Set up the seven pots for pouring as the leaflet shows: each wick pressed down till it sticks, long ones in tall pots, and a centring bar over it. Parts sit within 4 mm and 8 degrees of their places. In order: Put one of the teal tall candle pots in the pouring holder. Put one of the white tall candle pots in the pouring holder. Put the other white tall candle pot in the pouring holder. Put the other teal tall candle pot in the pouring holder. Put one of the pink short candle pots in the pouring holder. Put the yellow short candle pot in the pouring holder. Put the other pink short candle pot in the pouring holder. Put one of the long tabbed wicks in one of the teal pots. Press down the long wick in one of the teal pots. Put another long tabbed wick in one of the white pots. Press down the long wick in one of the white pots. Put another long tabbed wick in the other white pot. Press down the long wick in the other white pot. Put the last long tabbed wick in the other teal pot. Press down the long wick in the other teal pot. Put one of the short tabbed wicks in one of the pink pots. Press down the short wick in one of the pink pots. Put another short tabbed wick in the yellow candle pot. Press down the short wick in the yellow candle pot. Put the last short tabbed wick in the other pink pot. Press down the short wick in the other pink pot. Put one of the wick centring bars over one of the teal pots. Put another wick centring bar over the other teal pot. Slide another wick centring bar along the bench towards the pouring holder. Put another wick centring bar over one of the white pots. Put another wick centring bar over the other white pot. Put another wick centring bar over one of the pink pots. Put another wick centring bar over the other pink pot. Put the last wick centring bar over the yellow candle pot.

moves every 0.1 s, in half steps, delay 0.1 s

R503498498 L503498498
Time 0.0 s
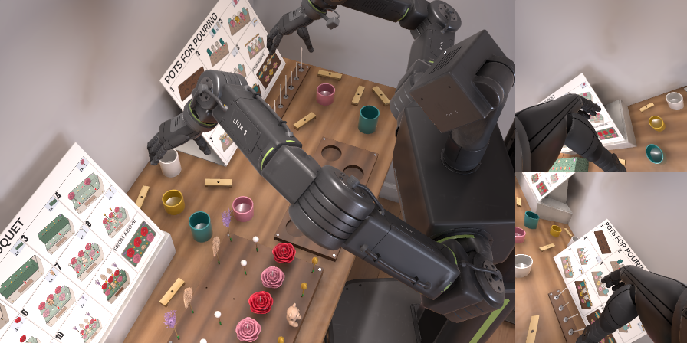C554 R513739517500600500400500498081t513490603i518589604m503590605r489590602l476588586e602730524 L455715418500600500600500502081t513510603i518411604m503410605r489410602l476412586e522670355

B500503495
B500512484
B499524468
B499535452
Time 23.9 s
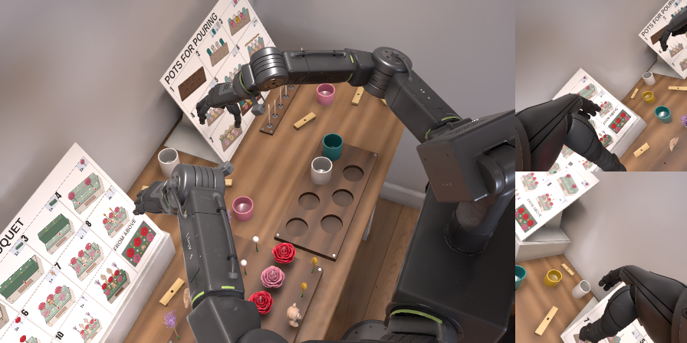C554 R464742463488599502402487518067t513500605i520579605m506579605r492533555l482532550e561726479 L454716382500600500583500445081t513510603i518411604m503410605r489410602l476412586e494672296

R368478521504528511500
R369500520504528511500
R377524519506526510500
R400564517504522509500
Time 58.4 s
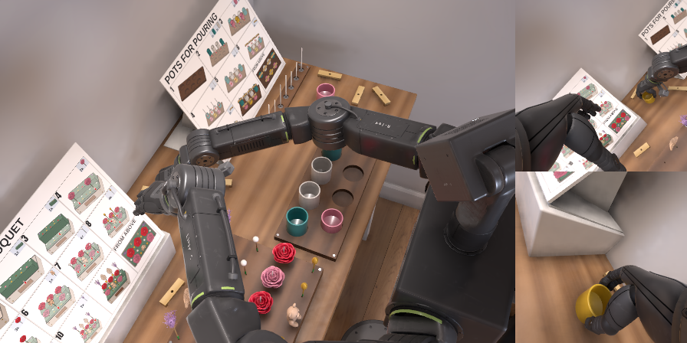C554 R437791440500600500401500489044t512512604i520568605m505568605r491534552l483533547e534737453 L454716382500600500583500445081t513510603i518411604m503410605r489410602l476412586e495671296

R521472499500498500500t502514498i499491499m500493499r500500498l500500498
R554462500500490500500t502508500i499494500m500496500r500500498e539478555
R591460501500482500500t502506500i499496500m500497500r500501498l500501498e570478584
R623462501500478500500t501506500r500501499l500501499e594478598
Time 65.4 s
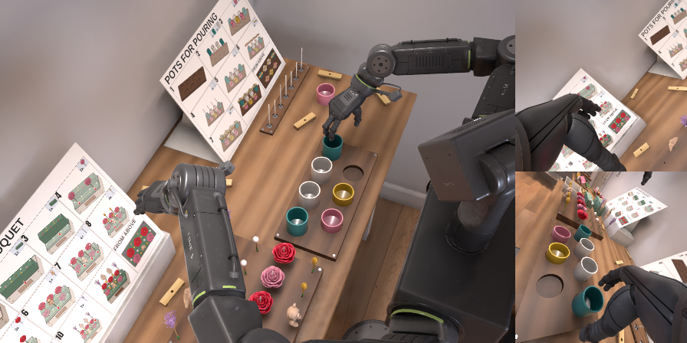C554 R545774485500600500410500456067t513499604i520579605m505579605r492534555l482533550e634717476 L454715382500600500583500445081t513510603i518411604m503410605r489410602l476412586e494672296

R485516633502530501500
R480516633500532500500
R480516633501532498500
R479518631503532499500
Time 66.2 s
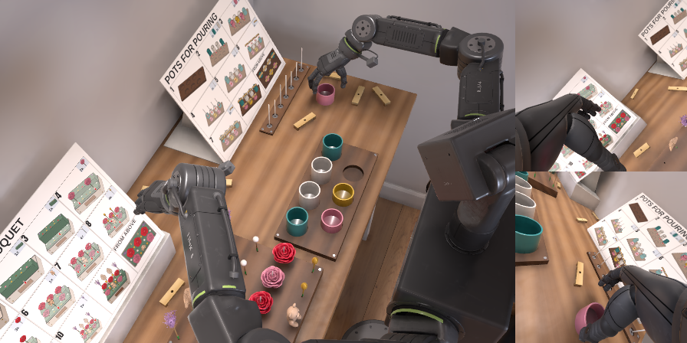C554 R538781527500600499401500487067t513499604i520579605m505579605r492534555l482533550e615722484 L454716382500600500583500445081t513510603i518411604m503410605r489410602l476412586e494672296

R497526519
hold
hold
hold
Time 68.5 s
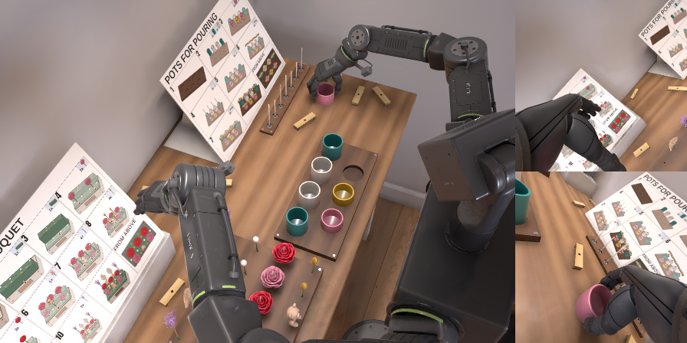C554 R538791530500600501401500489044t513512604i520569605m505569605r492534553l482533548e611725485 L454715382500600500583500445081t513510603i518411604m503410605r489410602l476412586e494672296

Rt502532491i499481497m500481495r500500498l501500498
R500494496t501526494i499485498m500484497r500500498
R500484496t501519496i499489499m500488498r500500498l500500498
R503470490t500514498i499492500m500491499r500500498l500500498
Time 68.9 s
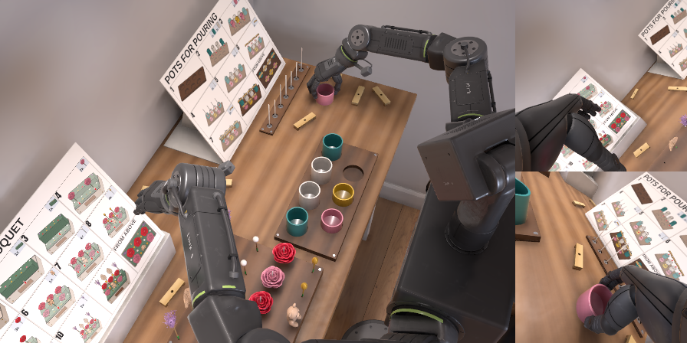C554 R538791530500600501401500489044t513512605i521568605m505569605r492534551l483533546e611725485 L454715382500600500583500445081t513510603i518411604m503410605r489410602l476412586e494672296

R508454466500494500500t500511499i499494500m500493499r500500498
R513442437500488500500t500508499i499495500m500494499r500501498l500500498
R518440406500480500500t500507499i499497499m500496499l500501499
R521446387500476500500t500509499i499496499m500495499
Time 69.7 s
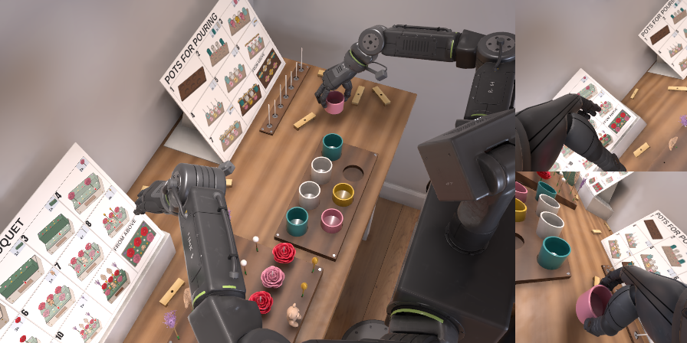C554 R543777504500600502404501471045t513511604i520568605m505568605r491535548l482534544e630718478 L454716382500600500583500445081t513510603i518411604m503410605r489410602l476412586e494672296

R525458369500472500500t501520497
R525460369500472500500t501519497i499491499m500490498
R524468371498472499500t501518497
R523480373498472499500t501516497i499492499m500491498
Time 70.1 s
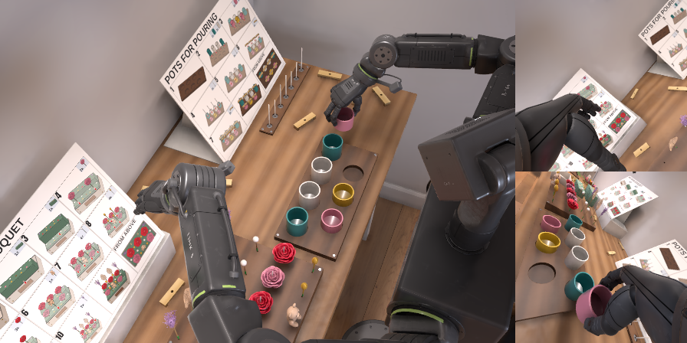C554 R547770483500600503410501456045t513511605i520568605m505568605r492536547l482535543e638716473 L454715382500600500583500445081t513510603i518411604m503410605r489410602l476412586e494671296

R522508386497474501500t500515498i499493500
R519536400497478501500m500492499
R514564427497484501500
R509578451498490499500t501516498m500492498
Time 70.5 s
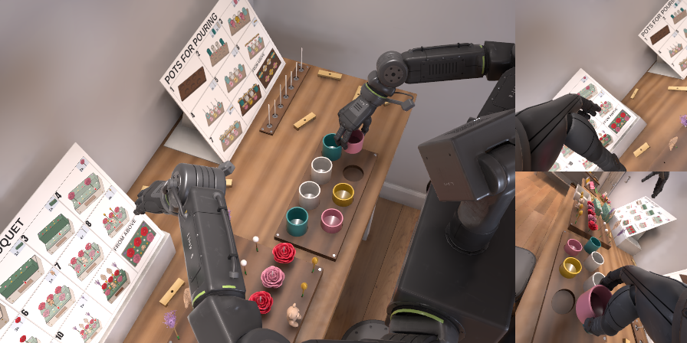C554 R550772465499600503417501444045t512511604i520568605m505568605r492536547l482535543e641715472 L454715382500600500583500445081t513510603i518411604m503410605r489410602l476412586e494671296

R506572474
R504556487
R503532495
R502514496t500517497i500492499m500491498
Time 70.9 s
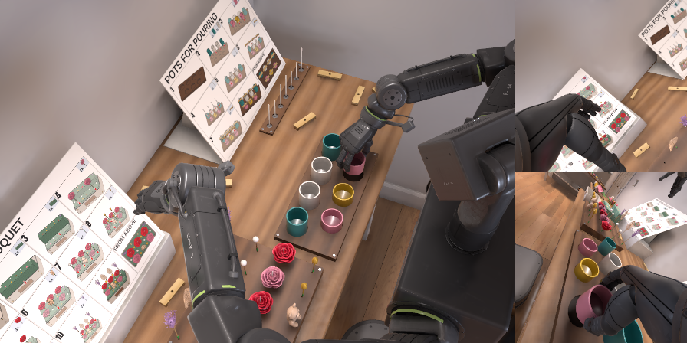C554 R551784461500600502419501442045t513511604i520568606m505568605r492536547l482535543e638715473 L454716383500600500583500445081t513510603i518411604m503410605r489410602l476412586e494671296

hold
hold
hold
R502502496
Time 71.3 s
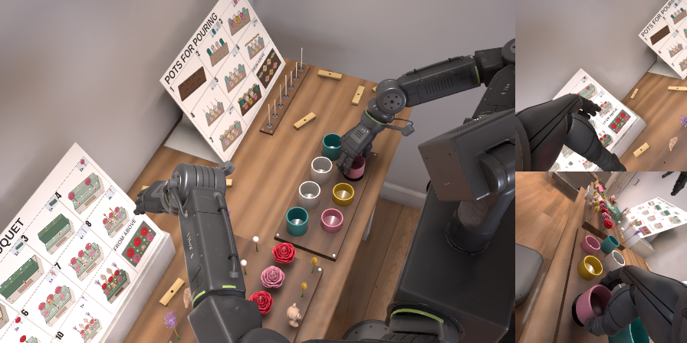C554 R551785460500600502419501442045t512511604i520568605m505568605r492536547l482535543e638715473 L454715382500600500583500445081t513510603i518411604m503410605r489410602l476412586e494671296

R502506496499500497500t501516498i499493499
R502512496t501515498m500492498
R501514498i499494499
R501514498
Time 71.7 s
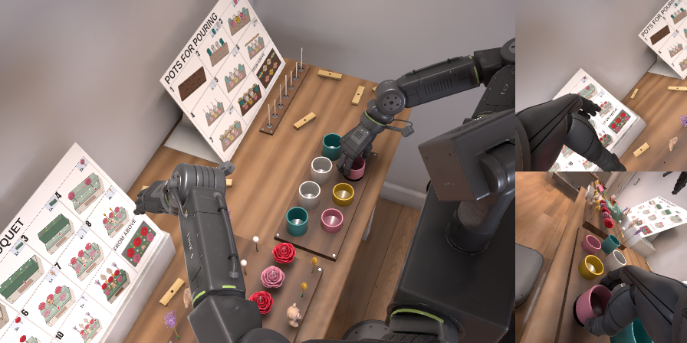C554 R551787460501600502419502442045t512510604i520568605m505568605r492536547l482535543e637715474 L454715382500600500583500445081t513510603i518411604m503410605r489410602l476412586e494671296

R501516498
R501516498
R501514498t502516498i499493500
R502508496
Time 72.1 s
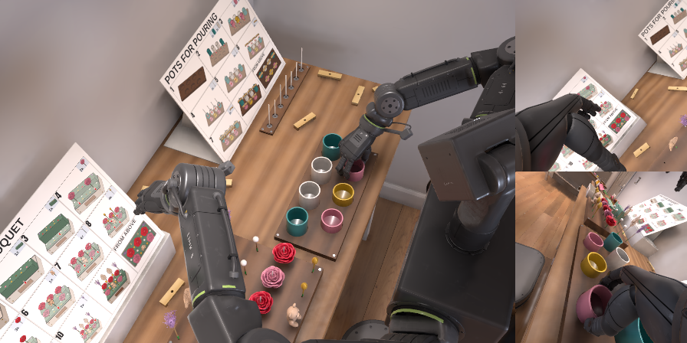C554 R551790460501600502419502442045t512510604i520568605m505568605r492536547l482535543e636716475 L454715382500600500583500445081t513510603i518411604m503410605r489410602l476412586e494671296

hold
hold
Rt500517498i499492499m500491499
hold
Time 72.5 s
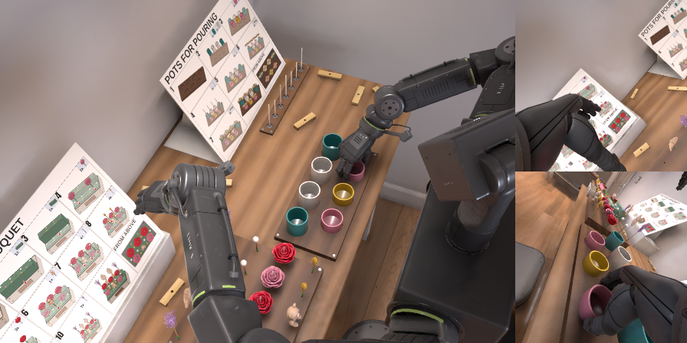C554 R551790460501600502419502442045t513511604i520568606m505568605r492536547l482535543e636716475 L454715382500600500583500445081t513510603i518411604m503410605r489410602l476412586e494671296

hold
R501500498t500509499i500496500m500496499
R501502498t501500500i500501500m500500499
Rt500499500m500501500
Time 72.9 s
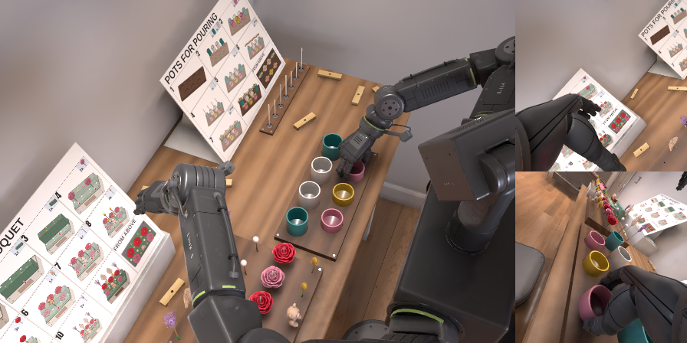C554 R551790460501600502419502442046t513510604i520568606m505568605r492536547l482535543e636716475 L454715382500600500583500445081t513510603i518411604m503410605r489410602l476412586e494671296

Rt500499500i500502500m500502500
Rt500499500i500503500m500503500
R501498498t500498500i500503500m500503500
R501488498t500493500i500507500m500507500r500500501l500499503
R501476498m500505500r500498505
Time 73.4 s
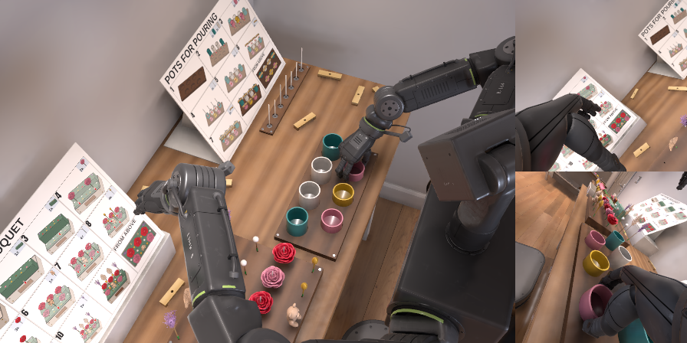C554 R551791460501600502419502442052t513507605i520572605m505572605r492536547l482535543e636716475 L454716382500600500583500445081t513510603i518411604m503410605r489410602l476412586e494671296

R501456498m500504500l500498505e516502490
R501442498t500499500r500499503
R501442498r500500502l500500502
R501454498r500500502l500500501
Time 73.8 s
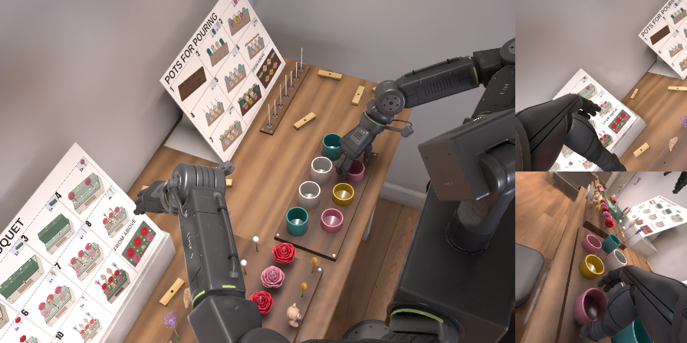C554 R551784460501600502419502442062t513502605i520577606m505577605r492534552l482533548e639716473 L454715382500600500583500445081t513510603i518411604m503410605r489410602l476412586e494671296

Rl501500501
R501488498r500500502
Rr500500502l500500501
Rl500500501
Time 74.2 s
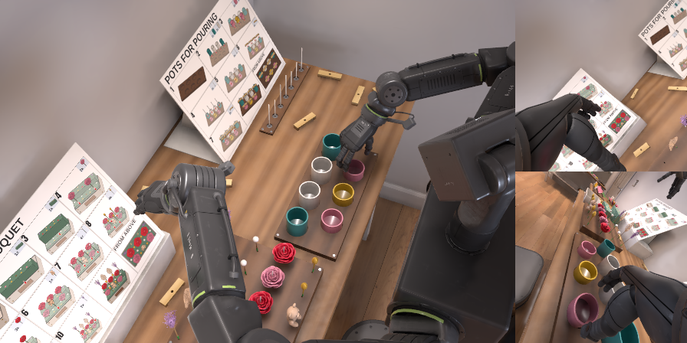C554 R551779460501600502419502442062t513502605i520577606m505577605r492534555l482533549e640715472 L454716382500600500583500445081t513510603i518411604m503410605r489410602l476412586e494671296

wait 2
Rt500499500i499500500m500499500
Rt500497500i498504500m499489497
Rt500492500i496508500m499471485
Rt500490499i494511499m500465469
Rt500491498i494508498m501472461
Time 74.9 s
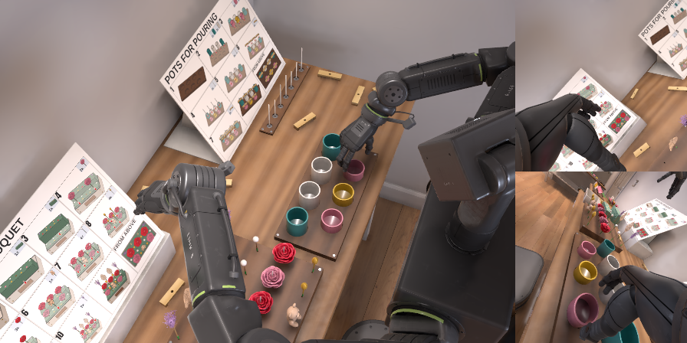C554 R551779460501600502419502442061t513497605i518583606m504557597r492534555l482533550e640715472 L454715382500600500583500445081t513510603i518411604m503410605r489410602l476412586e494671296

Rt500494499m501487472
hold
Rm500499496
hold
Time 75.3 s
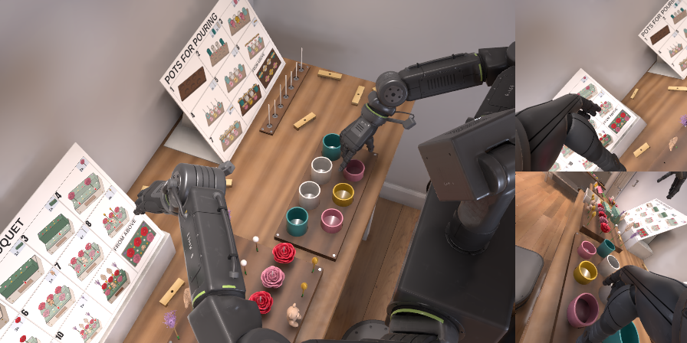C554 R551779460501600502419502442060t513489603i513587604m505537563r492534555l482533550e640715472 L454715382500600500583500445081t513510603i518411604m503410605r489410602l476412586e494671296

R499490497t500505501i500494501
R499478497t500509500i500489495
R490468515500504500500t500513496i500488491
R473468545500510500500t500514489i500491489
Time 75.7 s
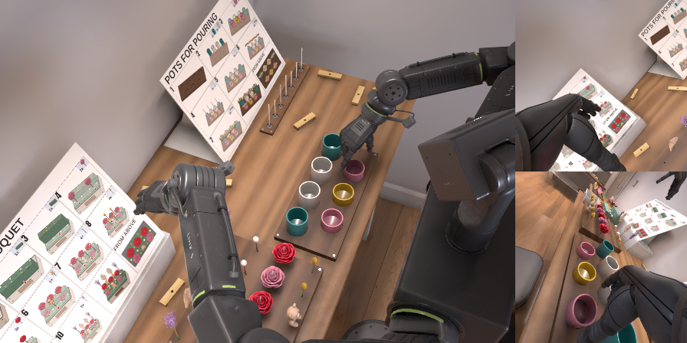C554 R551777461501600502419502442045t513498603i512575602m505536563r492534555l482533550e640715472 L454715382500600500583500445081t513510603i518411604m503410605r489410602l476412586e494671296

R455472576497516501500t500512487i501492489
R444478599499520502500t500510490i501490494
R436482609499522502500t501510495i501490496
R435484613500524500500t501510498i501491499
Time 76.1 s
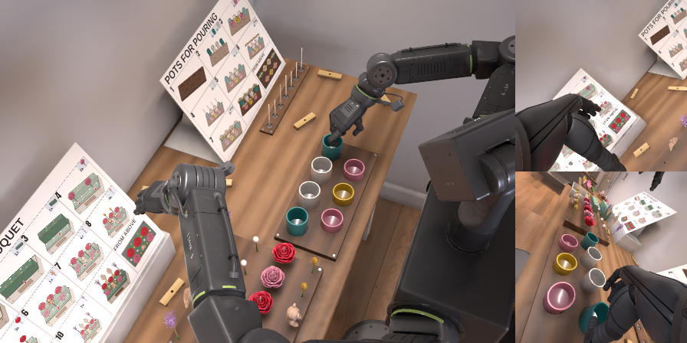C554 R542773475501600500413501450025t513512591i513564592m505536563r492534555l482533550e633717477 L454716382500600500583500445081t513510603i518411604m503410605r489410602l476412586e494671296

R435484613502524501500t501512500i501489500
R435484613502524501500t501509500i501495500
R434484614502524501500i501495500
R434484614502524501500t500504500i500497500
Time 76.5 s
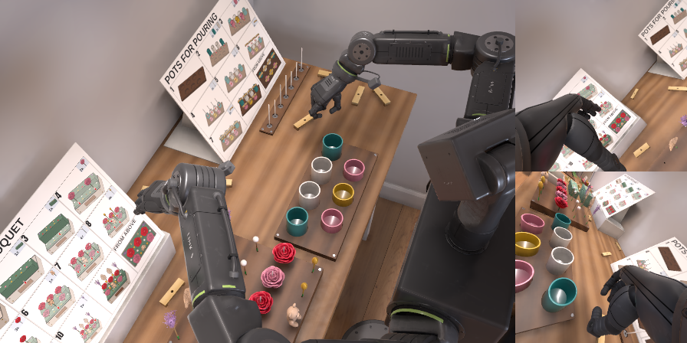C554 R531770495501600499407501463010t514524591i515556592m505536563r492534555l482533550e621719482 L454715382500600500583500445081t513510603i518411604m503410605r489410602l476412586e494671296

R434486614502526501500t500497499i501493498m500500499r500500499
R435486613502526501500t500496500i500498500m500501500r499500500
R435484613502526501500t500501500m500501500r500500501
R434484614504524502500t501507498i501495498m500500499r500500499l500500499
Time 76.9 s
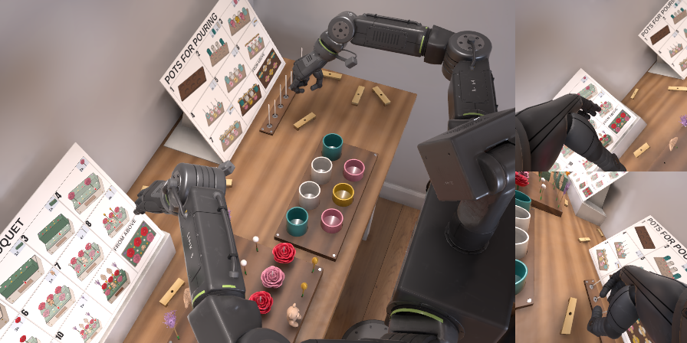C554 R520768514501600499403500476010t514522591i515552591m505537562r491534555l482533550e606722486 L454715382500600500583500445081t513510603i518411604m503410605r489410602l476412586e494671296

R438496605504522502500t500501500i500501500m500499500r501500500l500500501e387504506
R446518589502520501500t500501499i500499499
R462532566502516501500t500499501i499504502m500500501r500500501
R479540537i499502501
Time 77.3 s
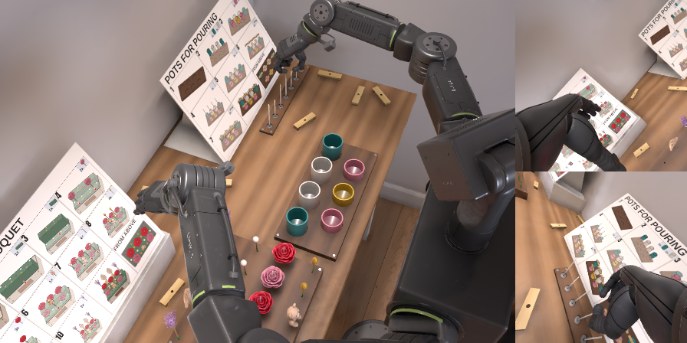C554 R510770530500600498401500487005t515526590i515551591m505536562r492534555l482533550e588723486 L454716382500600500583500445081t513510603i518411604m503410605r489410602l476412586e495671296

R493534514
R499520502
hold
hold
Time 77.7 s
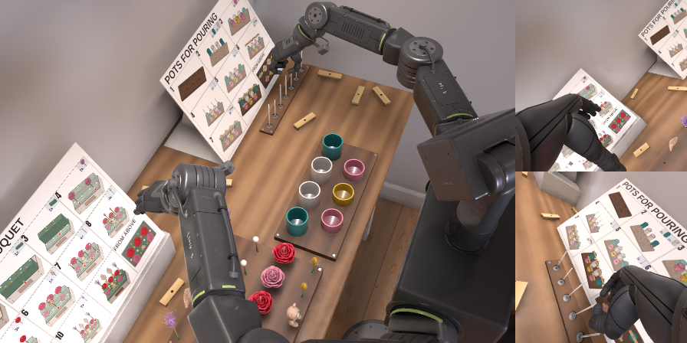C554 R509774532500600499401500489006t515526591i515553592m505536563r492534556l482533551e585725486 L454715382500600500583500445081t513510603i518411604m503410605r489410602l476412586e495671296

hold
R503502499503500499500
R503506499
R503516499
R501522498
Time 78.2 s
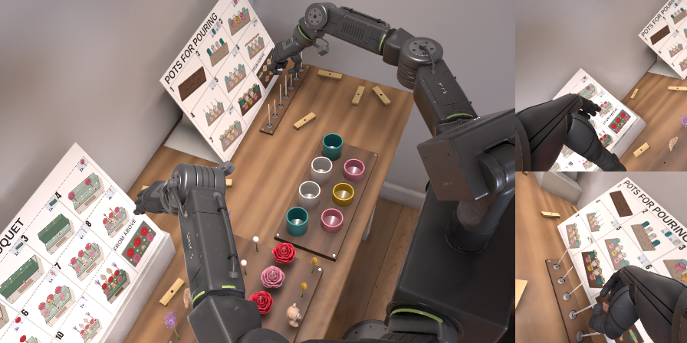C554 R509776532500600500401500489006t515526591i515553592m505536563r492534556l482533551e585726486 L454715382500600500583500445081t513510603i518411604m503410605r489410602l476412586e495671296

R502524496
R502520496
R502510496502500501500
hold
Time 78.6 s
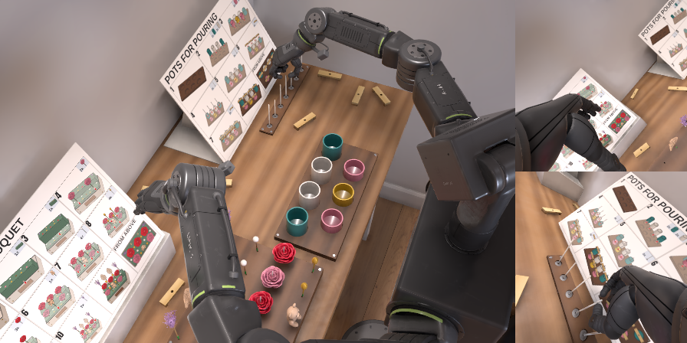C554 R509779532500600500401500489006t515526591i515553592m505536563r492534556l482533551e585727486 L454716382500600500583500445081t513510603i518411604m503410605r489410602l476412586e495671296

hold
hold
R501500498t500503500i501497500
Rt500505500i501495500
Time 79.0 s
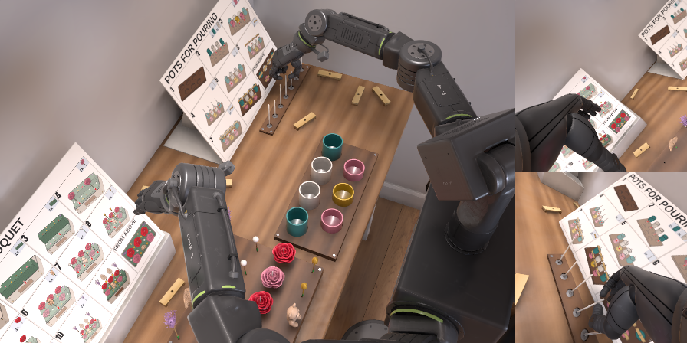C554 R509780532500600501401500489006t515526591i515553592m505536563r492534556l482533551e585727486 L454715382500600500583500445081t513510603i518411604m503410605r489410602l476412586e495671296

hold
Ri500495500
R502498496t500502500i500495500
Rt500502500i501495500
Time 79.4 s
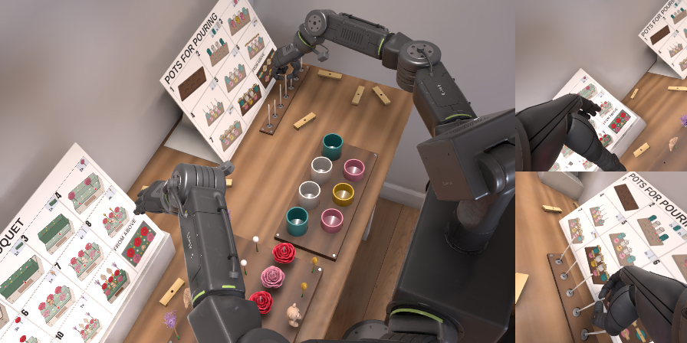C554 R509780532500600501401500489000t515531591i515547592m505536562r492534556l482533551e585727486 L454715382500600500583500445081t513510603i518411604m503410605r489410602l476412586e495671296

Rt500503500i501495500
Rt500501500i500499500
Rt500500499i500500499m500500499r500500499l501500499
hold
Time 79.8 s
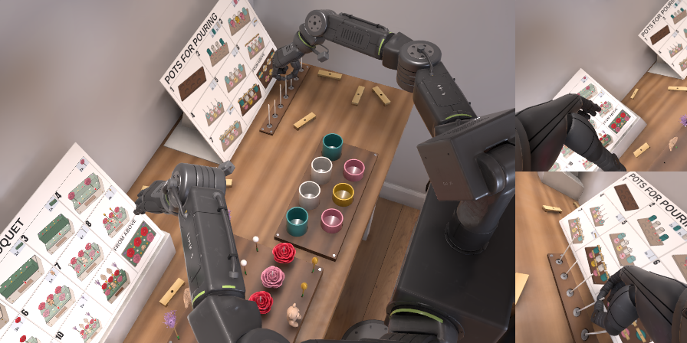C554 R509780532500600501401500489000t515532591i516544592m505536562r492534556l482533551e585727486 L454715382500600500583500445081t513510603i518411604m503410605r489410602l476412586e495671296

hold
R502496496t500501500i500498500m500500499r500500499l500500499
R502484496
R504472491
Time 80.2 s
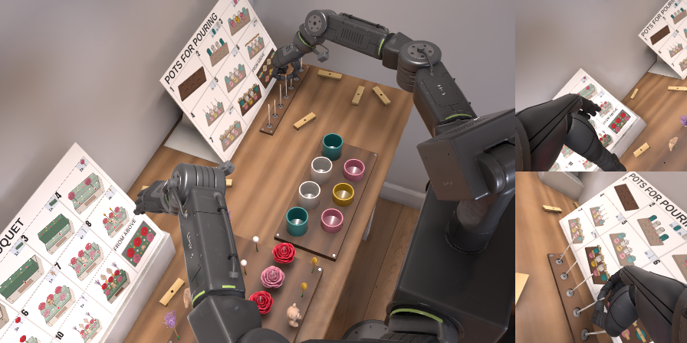C554 R509780532500600501401500489000t515531591i516544592m505536561r492534554l482533549e585727486 L454716382500600500583500445081t513510603i518411604m503410605r489410602l476412586e495671296

R516460468i500499499
R532454440499500502500
R547454411500500504500
R558458393499500506500
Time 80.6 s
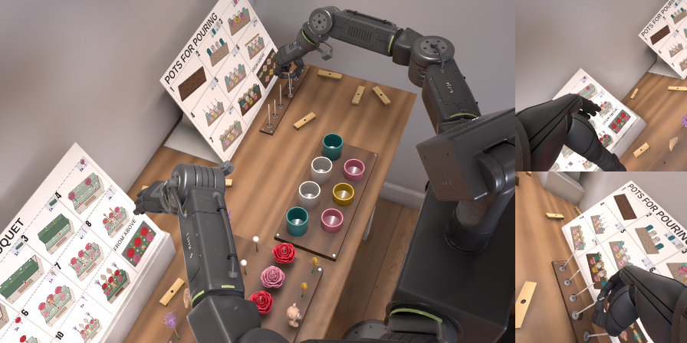C554 R513773525499600501401499489000t515531591i516544592m505536561r492534554l482533549e597724487 L454716382500600500583500445081t513510603i518411604m503410605r489410602l476412586e495671296

R561462383499500506500
R562464381497500505500
R560464380497500505500
R561464383496498507500
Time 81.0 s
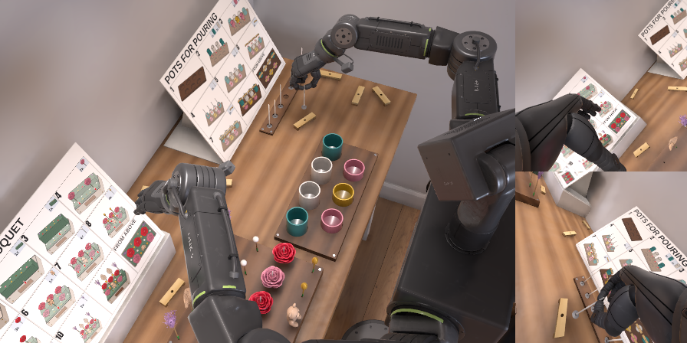C554 R523767506496600502401496490000t515531591i516544592m505536561r492534554l482533549e617720483 L454715382500600500583500445081t513510603i518411604m503410605r489410602l476412586e494672296

R562464381
R561466383497498505500e583486463
R559472386497500505500e576490460
R554484397496500504500
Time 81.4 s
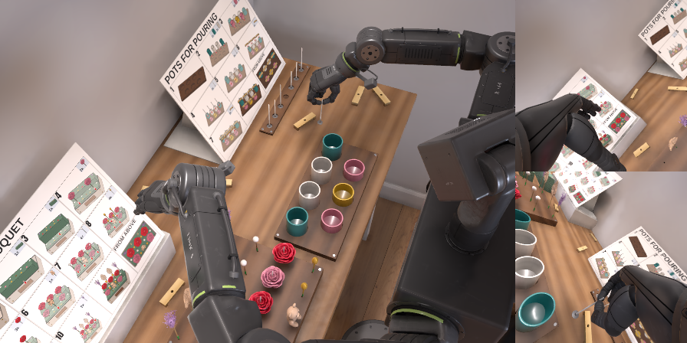C554 R533762488492600501401492489000t515531591i516544592m505536561r492534554l482533549e632717477 L454715382500600500583500445081t513510603i518411604m503410605r489410602l476412586e494672296

R539504428
R522520457
R507520481
hold
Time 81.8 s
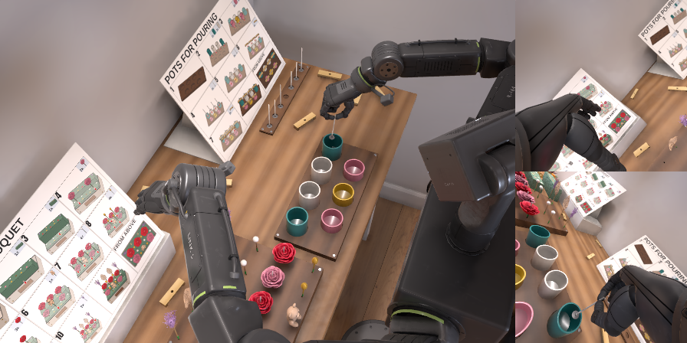C554 R538763478491600500401491490000t515531591i516544592m505536561r492534554l482533549e638716473 L454715382500600500583500445081t513510603i518411604m503410605r489410602l476412586e494672296

R502502496
hold
hold
hold
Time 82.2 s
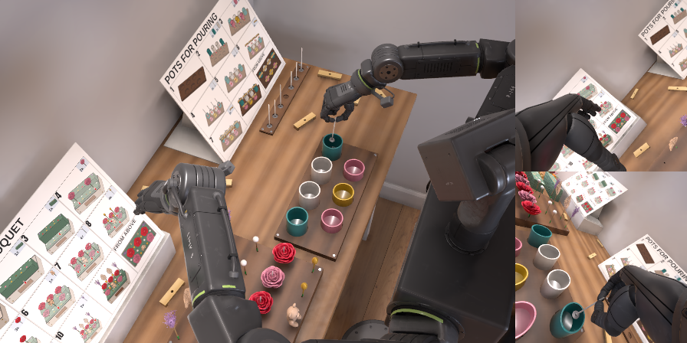C554 R538764478491600499401491490000t515531591i516544592m505536561r492534554l482533549e638716473 L454715382500600500583500445081t513510603i518411604m503410605r489410602l476412586e494671296

R501514498
R501530498499500497500
R501556498497500496500
R501570498498500495500
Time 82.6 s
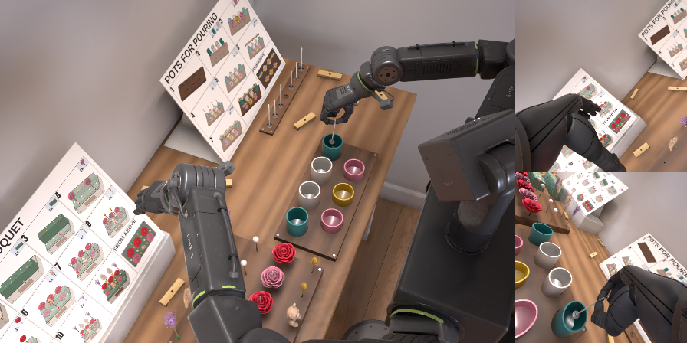C554 R538768478492600499401492490000t515531591i516544592m505536561r492534554l482533549e637716474 L454715382500600500583500445081t513510603i518411604m503410605r489410602l476412586e494671296

R501566498
R501548498499500497500
R501526498
hold
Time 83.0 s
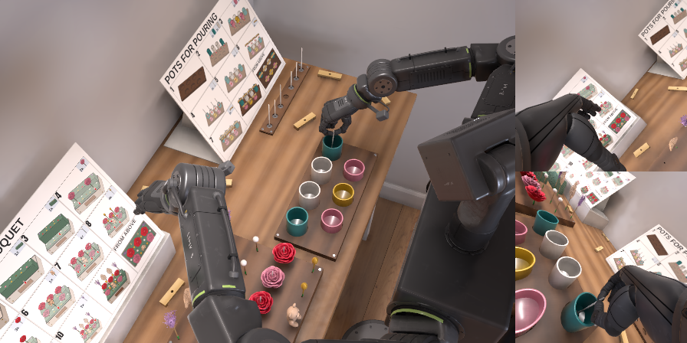C554 R538778478494600498401494490000t515531591i516544592m505536561r492534554l482533549e635717475 L454716382500600500583500445081t513510603i518411604m503410605r489410602l476412586e494671296

hold
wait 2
R501500498
Rt500499500i500499500
Ri500501500
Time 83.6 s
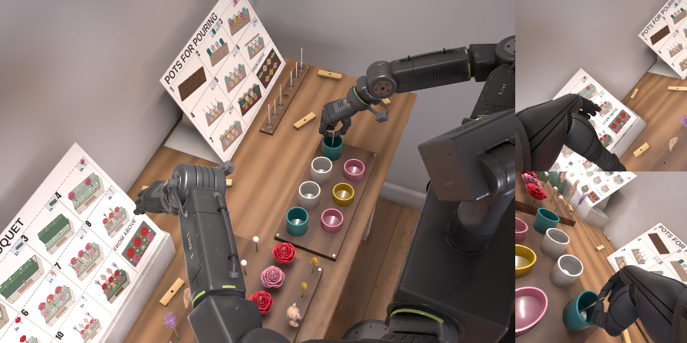C554 R538778478494600498401494490000t515531591i516544592m505536561r492534554l482533549e635717476 L454715382500600500583500445081t513510603i518411604m503410605r489410602l476412586e494671296

R502496496t500498500i500502500
R502482496502500505500t500497500i500503500
R504466497502500510500t500497500i499504500
R515462496503500513500t500496500i499507500m500500501r500500501
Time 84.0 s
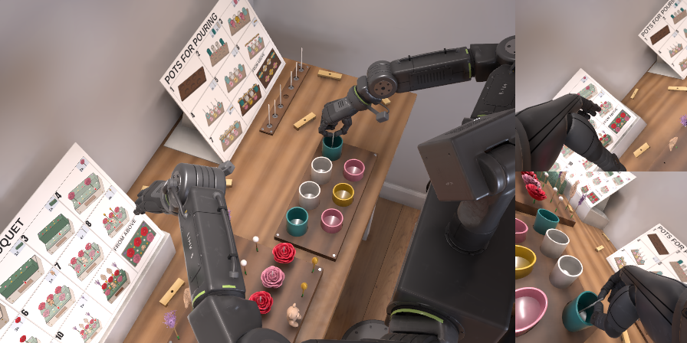C554 R538776478492600498401491490001t514528591i516547592m505536561r492534554l482533549e636716475 L454716382500600500583500445081t513510603i518411604m503410605r489410602l476412586e494671296

R527468496503500513500t500498500l500500501
R525480495502500510500
hold
hold
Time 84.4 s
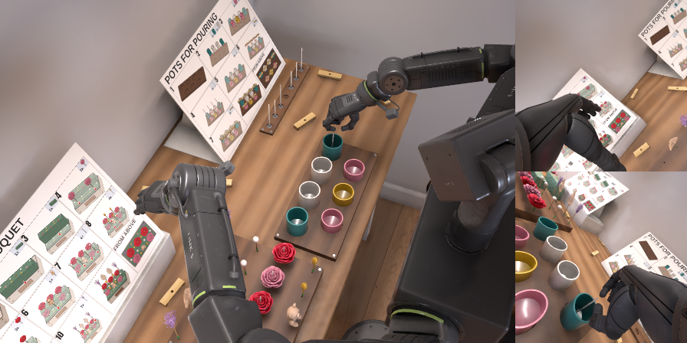C554 R541772478486599499402486489005t514526591i515552592m505536562r492534555l482533550e641715471 L454715382500600500583500445081t513510603i518411604m503410605r489410602l476412586e494671296

R501498498
hold
hold
R501506498
R501512498498500499500
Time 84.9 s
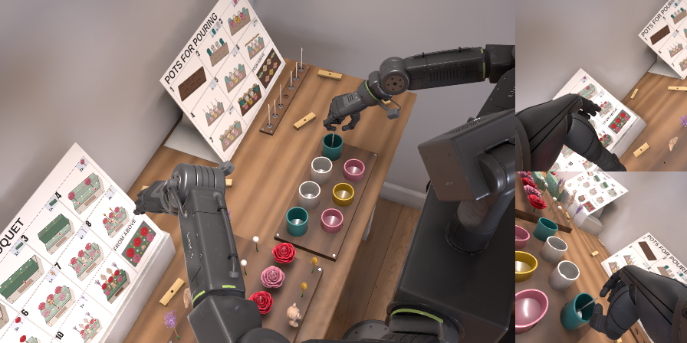C554 R541772478486599499402486489005t514526591i515552592m505536562r492534555l482533550e641715471 L454715382500600500583500445081t513510603i518411604m503410605r489410602l476412586e494671296

R500516500
R500514500
R500510500
R499508497
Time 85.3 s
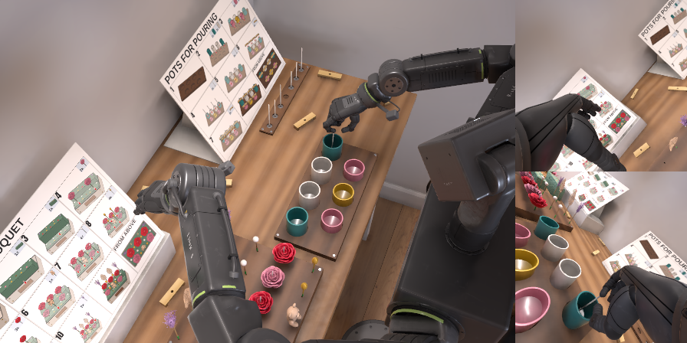C554 R541775478486599498402486490005t514526591i515552591m505536562r492534555l482533550e641715472 L454715382500600500583500445081t513510603i518411604m503410605r489410602l476412586e494671296

R499512497
R496514498
R496516498
R498518499i499503504
